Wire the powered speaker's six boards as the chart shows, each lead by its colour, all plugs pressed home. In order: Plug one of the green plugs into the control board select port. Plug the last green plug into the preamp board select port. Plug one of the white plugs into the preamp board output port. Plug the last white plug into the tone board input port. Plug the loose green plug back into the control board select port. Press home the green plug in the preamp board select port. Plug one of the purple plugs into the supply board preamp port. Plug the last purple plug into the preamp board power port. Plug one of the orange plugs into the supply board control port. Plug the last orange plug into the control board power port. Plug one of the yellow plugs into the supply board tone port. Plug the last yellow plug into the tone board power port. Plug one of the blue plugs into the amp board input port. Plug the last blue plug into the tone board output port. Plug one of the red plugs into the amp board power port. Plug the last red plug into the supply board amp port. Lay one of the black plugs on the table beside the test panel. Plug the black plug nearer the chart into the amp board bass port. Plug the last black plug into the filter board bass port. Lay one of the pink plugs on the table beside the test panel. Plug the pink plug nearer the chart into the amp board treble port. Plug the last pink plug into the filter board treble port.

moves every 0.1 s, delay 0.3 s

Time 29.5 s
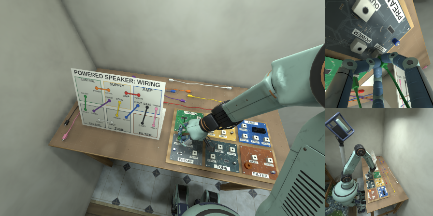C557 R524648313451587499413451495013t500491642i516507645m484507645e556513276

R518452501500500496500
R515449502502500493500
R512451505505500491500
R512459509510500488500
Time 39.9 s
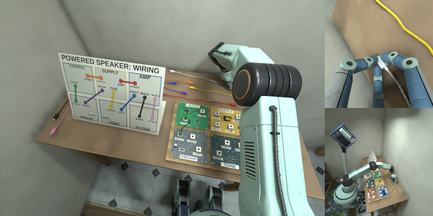C557 R604640388565576499424565501013t500488645i516506646m486505646e559556310

Ri506508502m495507502
Ri505508503m495507502
R499501501i505508503
R499500500i505508503
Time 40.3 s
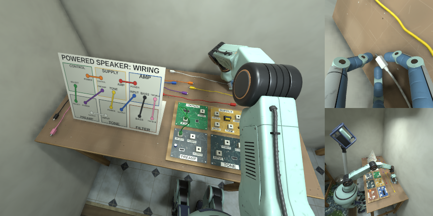C557 R604639388565576499424565501026t500478647i520509645m482509645e559556310

R500497500i504508503m496506503
R500493500
R494490502500503500500m498503502
R484488504500507500500i499499500m502497500
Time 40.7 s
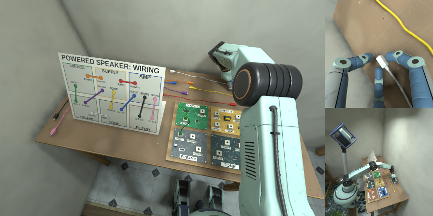C557 R604639388565576499424565501030t500479647i522512646m480512646e559555310

R479489505500509500500i495494499m504495499
R480492504500509500500i494493499
R486496502500506500500i496495499m503497499
R494498501
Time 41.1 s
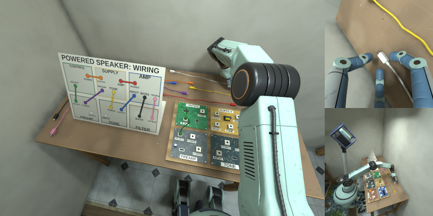C557 R600634389564577495424564506035t500478647i524517648m478515648e556558311

R499499500500501500500i499499499
hold
hold
R508503499
